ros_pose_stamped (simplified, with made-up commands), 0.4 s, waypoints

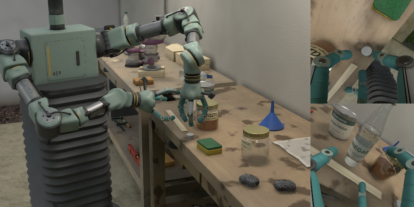R 350 351 87, 7 97 -22, 100 -7 0, 105, tips 0 -61 147, 52 30 147, -52 30 147. L 526 340 69, 0 0 -100, 75 -66 0, 47, tips 0 31 146, 27 -16 146, -27 -16 146. Camera 1903 -570 664, -84 46 -30, 48 87 -2
right_pose: {position: {x: 0.3499, y: 0.3509, z: 0.0868}, orientation: {x: -0.572, y: -0.532, z: -0.456, w: 0.427}}
right_gripper: {position: 0.1046}
right_thumb: {thumb_x: 0.0000, thumb_y: -0.0607, thumb_z: 0.1467}
right_index: {index_x: 0.0522, index_y: 0.0304, index_z: 0.1470}
right_middle: {middle_x: -0.0519, middle_y: 0.0298, middle_z: 0.1466}
left_pose: {position: {x: 0.5260, y: 0.3399, z: 0.0688}, orientation: {x: -0.910, y: -0.415, z: -0.001, w: 0.000}}
left_gripper: {position: 0.0465}
left_thumb: {thumb_x: 0.0000, thumb_y: 0.0311, thumb_z: 0.1463}
left_index: {index_x: 0.0271, index_y: -0.0159, index_z: 0.1465}
left_middle: {middle_x: -0.0273, middle_y: -0.0156, middle_z: 0.1464}

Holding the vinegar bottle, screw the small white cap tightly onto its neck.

right_pose: {position: {x: 0.3523, y: 0.3758, z: 0.0829}, orientation: {x: -0.572, y: -0.532, z: -0.455, w: 0.427}}
right_gripper: {position: 0.1054}
right_thumb: {thumb_x: 0.0000, thumb_y: -0.0608, thumb_z: 0.1464}
right_index: {index_x: 0.0525, index_y: 0.0305, index_z: 0.1469}
right_middle: {middle_x: -0.0517, middle_y: 0.0299, middle_z: 0.1465}
left_pose: {position: {x: 0.5281, y: 0.3342, z: 0.0506}, orientation: {x: -0.910, y: -0.415, z: -0.001, w: -0.001}}
left_gripper: {position: 0.0470}
left_thumb: {thumb_x: 0.0000, thumb_y: 0.0318, thumb_z: 0.1464}
left_index: {index_x: 0.0273, index_y: -0.0159, index_z: 0.1462}
left_middle: {middle_x: -0.0274, middle_y: -0.0163, middle_z: 0.1465}
